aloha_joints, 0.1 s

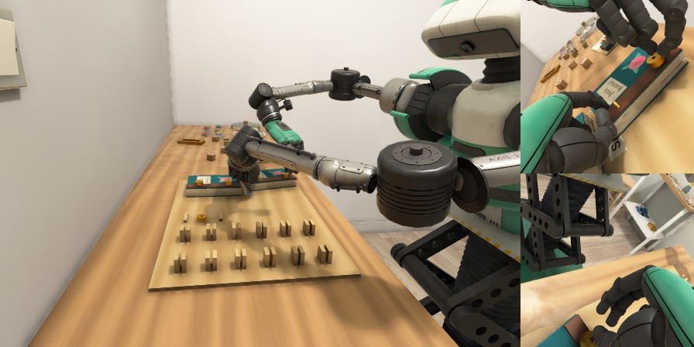R joints 124 66 -114 98 137 -89 -101, 442 -256 66, -2 5 -100, -61 79 5, 9, tips 17 39 123, 24 67 125, 6 60 123, -10 40 66, -21 39 59. L joints 91 0 -80 54 113 -54 -55, 559 -205 23, -2 -26 -96, 7 96 -26, 0, tips 33 -78 95, 28 -109 121, 5 -40 64, -10 -37 58, -22 -38 54. Torso joints 147. Base. Camera 626 559 330, -12 -94 -32, -99 11 3
[1.593, -0.005, -1.391, 0.945, 1.980, -0.940, -0.955, 0.00, 0.033, -0.078, 0.095, 0.028, -0.109, 0.121, 0.005, -0.040, 0.064, -0.010, -0.037, 0.058, -0.022, -0.038, 0.054, 2.173, 1.146, -1.986, 1.703, 2.385, -1.553, -1.755, 0.09, 0.017, 0.039, 0.123, 0.024, 0.067, 0.125, 0.006, 0.060, 0.123, -0.010, 0.040, 0.066, -0.021, 0.039, 0.059, 0.147, 0.000, 0.000, 0.000]

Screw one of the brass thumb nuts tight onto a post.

[1.597, -0.011, -1.404, 0.934, 1.970, -0.950, -0.955, 0.00, 0.034, -0.078, 0.095, 0.029, -0.094, 0.125, 0.005, -0.040, 0.064, -0.010, -0.038, 0.058, -0.022, -0.038, 0.054, 2.168, 1.135, -1.983, 1.685, 2.385, -1.568, -1.774, 0.31, 0.015, 0.025, 0.124, 0.024, 0.069, 0.125, 0.006, 0.069, 0.125, -0.010, 0.040, 0.065, -0.021, 0.039, 0.059, 0.147, 0.000, 0.000, 0.000]
